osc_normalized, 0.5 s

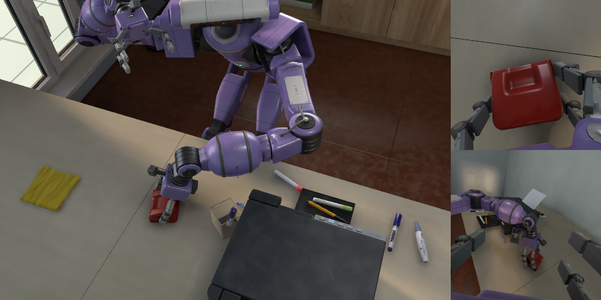R 448 -117 380, 61 74 -27, 78 -62 4, 128. L 707 4 27, 15 -39 -91, -93 -36 0, 104. Camera 1275 546 1211, -55 -30 -78, -40 91 -7

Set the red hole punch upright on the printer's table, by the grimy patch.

[0.000, 0.000, 0.000, 0.000, 0.000, 0.000, -1.00, 0.155, 0.056, 0.207, 0.014, 0.003, 0.241, -0.47]
